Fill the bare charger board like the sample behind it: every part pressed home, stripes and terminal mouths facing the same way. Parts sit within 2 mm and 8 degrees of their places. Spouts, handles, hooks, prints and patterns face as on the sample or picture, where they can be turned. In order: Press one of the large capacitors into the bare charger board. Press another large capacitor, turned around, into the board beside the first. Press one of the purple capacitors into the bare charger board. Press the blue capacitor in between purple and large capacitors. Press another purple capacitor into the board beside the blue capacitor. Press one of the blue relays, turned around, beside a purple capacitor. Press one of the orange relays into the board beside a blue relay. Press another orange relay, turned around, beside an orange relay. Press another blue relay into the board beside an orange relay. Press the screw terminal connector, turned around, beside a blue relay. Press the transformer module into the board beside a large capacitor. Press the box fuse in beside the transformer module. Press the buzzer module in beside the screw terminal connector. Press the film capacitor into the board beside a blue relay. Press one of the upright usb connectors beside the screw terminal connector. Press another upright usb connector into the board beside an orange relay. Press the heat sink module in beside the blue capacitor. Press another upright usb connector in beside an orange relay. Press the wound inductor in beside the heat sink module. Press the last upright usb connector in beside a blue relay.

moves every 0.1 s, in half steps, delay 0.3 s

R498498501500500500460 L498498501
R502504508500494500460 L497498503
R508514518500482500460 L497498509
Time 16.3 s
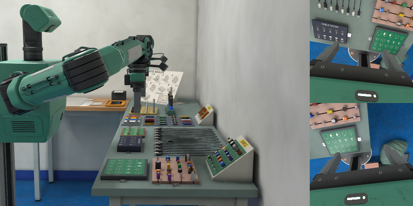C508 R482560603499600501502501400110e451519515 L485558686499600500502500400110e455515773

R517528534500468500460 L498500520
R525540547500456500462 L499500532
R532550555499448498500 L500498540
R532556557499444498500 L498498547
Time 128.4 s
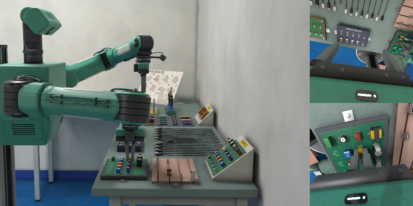C508 R472619648499600500600501499009e480550556 L485558721499600500502500400110e433524794

R497526499
hold
hold
R497512499500500500500
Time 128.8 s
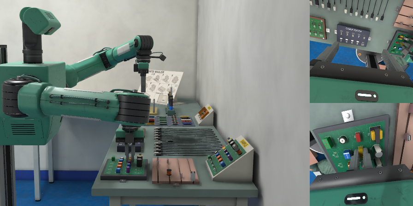C508 R472620648499600500600501499009e480551556 L485557721499600500502500400110e433524794

R497500499500500500510
R497498499
hold
hold
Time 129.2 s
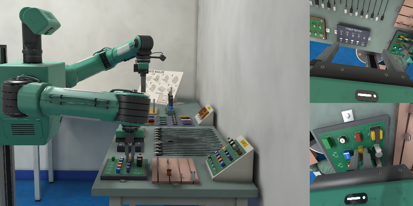C508 R472620648499600500600501499009e480551556 L485558721499600500502500400110e433525794

hold
hold
R499498498
hold
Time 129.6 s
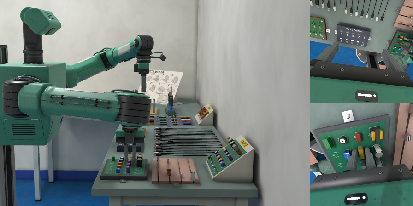C508 R472620648499600500600501499019e480551556 L485557721499600500502500400110e433524794

hold
R497482499
R499464498
R505452503
R518448511500500500495
R545464530
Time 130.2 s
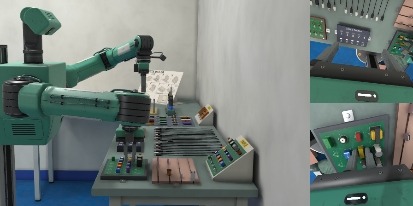C508 R472619648499600500600501499019e480551556 L485558721499600500502500400110e433524794

R573484546e513488548
R588496552
R588504552
R575522546
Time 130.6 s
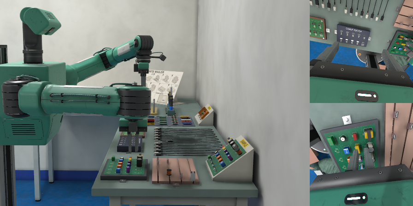C508 R480609653499600500600501499014e482545562 L485558721499600500502500400110e433525794

R559540536
R536542520
R513536507
R500520500
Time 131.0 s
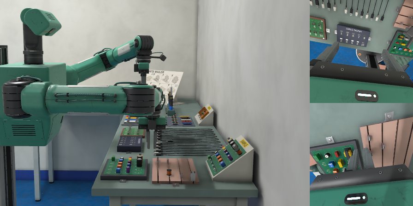C508 R497612664498600499600502499014e484548573 L485558721499600500502500400110e433525794

hold
hold
hold
R499508498
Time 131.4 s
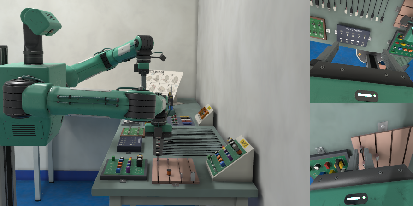C508 R500619667498600500600502499014e484551575 L485558721499600500502500400110e433525794

R497516499e500508506
R497518499e500508506
R499514498e500504500
hold
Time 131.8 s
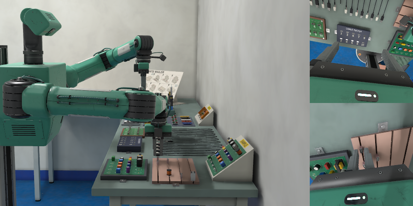C508 R500620667498600500600502499014e484552575 L485558721499600500502500400110e433524794

R499498498
hold
R497500499500500500485
R497498499
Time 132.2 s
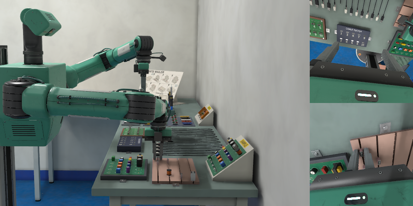C508 R500623667499600500600501499014e484553575 L485558721499600500502500400110e433525794

hold
hold
hold
hold
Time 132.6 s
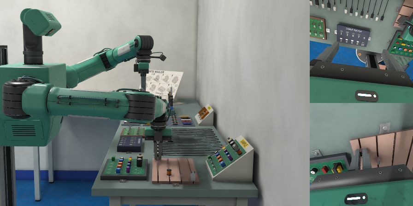C508 R500623667498600500600502499005e484553575 L485558721499600500502500400110e433525794

R497484499
R495466497
R482448491
R464442484
R436454476
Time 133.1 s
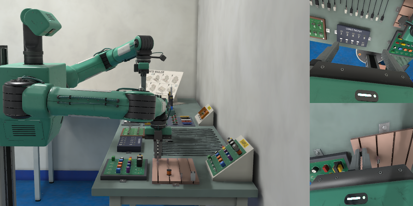C508 R500619667499600500600501499005e484551575 L485558721499600500502500400110e433525794

R410478465e493482464
R398492461
R395496460
R396498461
